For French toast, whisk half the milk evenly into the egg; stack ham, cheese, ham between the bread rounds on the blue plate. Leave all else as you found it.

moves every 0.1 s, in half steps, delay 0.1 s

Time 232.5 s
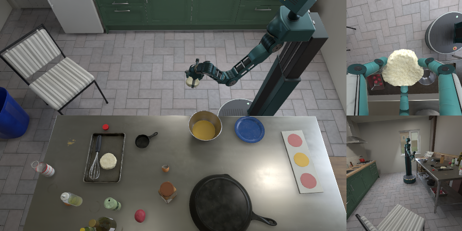C561 R535828501493599512577513437074t500450653i537522653m463521653e594819499

B449500495
B453500496
B458500496
B463500496
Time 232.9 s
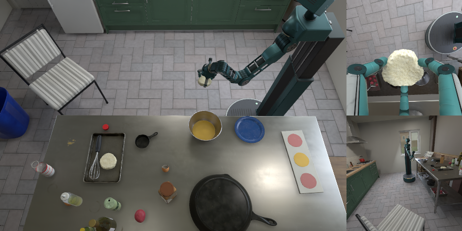C561 R555828503493599512576513437074t500450653i537522653m463521653e615819499

B468500497
B474500498
B480500498
B486500499
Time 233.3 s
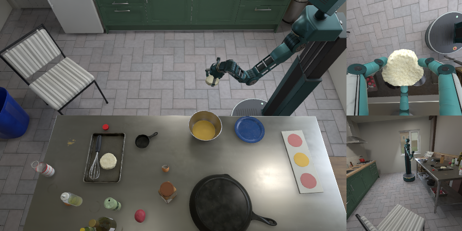C561 R568828504493599512576513436074t500450653i537522653m463521653e629819500

B491500500
hold
hold
hold
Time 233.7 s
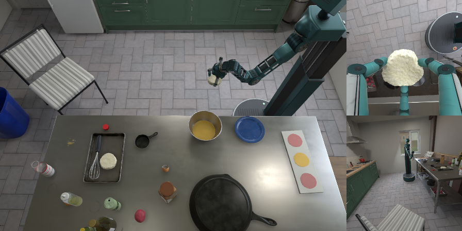C561 R571828504493599512575513436074t500450653i537522653m463521653e633819500

R518504460500488500500 B500500500
R540506421501478503500
R554506399500472504500
R554506399500472504500
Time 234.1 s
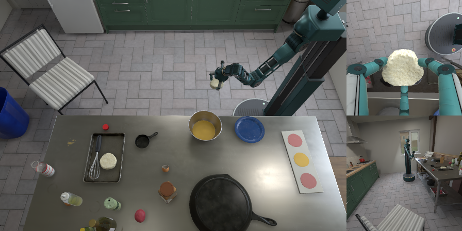C561 R575829494491599512581514444074t500450653i537522653m463521653e636821497

R553506401499470502500
R551506404499470502500
R551504404499470502500
R554502404499470502500
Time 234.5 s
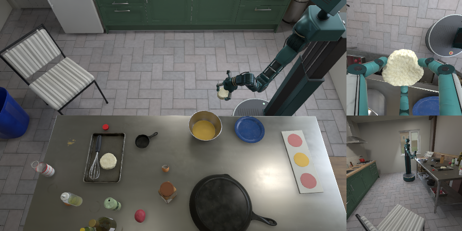C561 R586830474486599509591516462074t500450653i537522653m463521653e645824489

R555500402499470502500
R554500404497470501500
R555502405498470499500
R554500407497472501500
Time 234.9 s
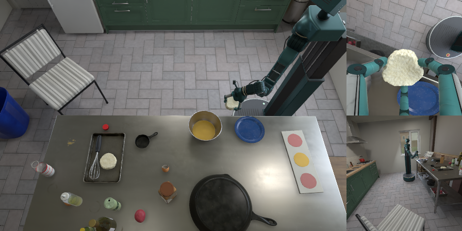C561 R597830453484598506597517482074t500450653i537522653m463521653e653825481

R556500408497472501500
R559500407497470501500
R560498405499470502500
R559498410499470502500
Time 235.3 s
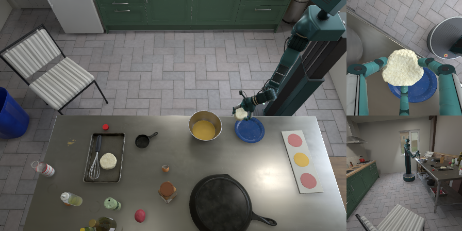C561 R609830434482598501598518503074t500450653i537522653m463521653e660824474

R554498418497472501500
R548500431496476500500
R535500451497484501500
R522500469497490501500
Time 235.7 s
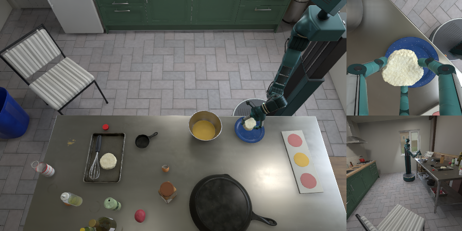C561 R620830418482598497596519520074t500450653i537522653m463521653e666822468

R510500485
R502500497498498499500
hold
hold
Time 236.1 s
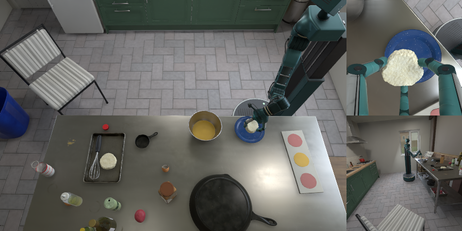C561 R622830415482598496595519523074t500450653i537522653m463521653e667821467

hold
R502522504503500488500
R504546509505500477500
R502560511507500474500
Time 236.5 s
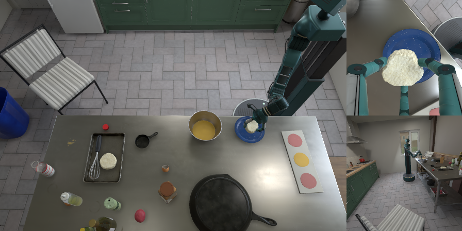C561 R622833415487599497596514524074t500450653i537522653m463521653e667821467

R504558509507500478500
R503546507503500488500
R502534504500500496500
R502528501
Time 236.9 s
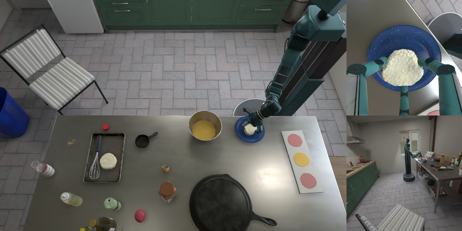C561 R623844417499600500597501524074t500450653i537522653m463521653e664823470

R500524500
R500514500
hold
hold
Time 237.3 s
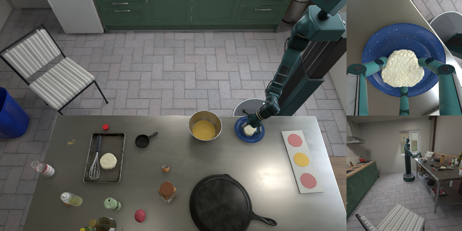C561 R623848417500600500597500524074t500450653i537522653m463521653e665824472

Rm501499500
R500502500t500497500i503502500m497502500
Rt500491500i512507500m488507500
Rt500488500i517510500m484510500
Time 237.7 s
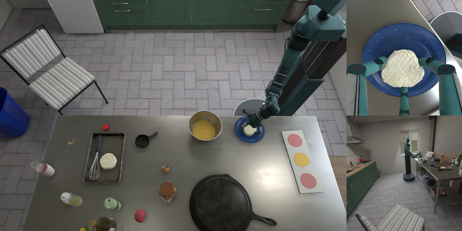C561 R623848417499600500597501524079t500448653i539523653m461523653e665824472

Rt500490500m486508500
hold
hold
hold
